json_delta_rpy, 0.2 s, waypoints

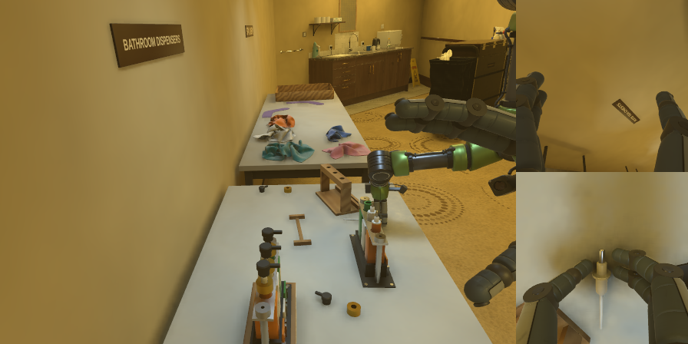R 352 -344 20, -8 2 -100, 16 99 0, 22, tips 0 -19 146, 12 20 147, -12 20 147. L 512 495 521, 96 28 -8, -25 64 -73, 126, tips 0 75 145, 12 -74 147, -12 -74 147. Base. Camera 626 766 653, 11 -92 -37, -99 -10 -7

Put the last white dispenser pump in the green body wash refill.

{"right": {"position": {"x": 0.0, "y": -0.1, "z": 0.1}, "grip": 0.10, "thumb": {"thumb_x": 0.0, "thumb_y": 6.0, "thumb_z": 0.0}, "index": {"index_x": 0.0, "index_y": -5.0, "index_z": 0.0}, "middle": {"middle_x": 0.0, "middle_y": -5.0, "middle_z": 0.0}}, "left": {"position": {"x": 0.1, "y": 0.0, "z": -0.1}, "rotation": {"roll": 0.1, "pitch": 0.1, "yaw": 0.0}}, "base": {"forward": 0.0, "left": 0.1, "turn_left": 0.0}}
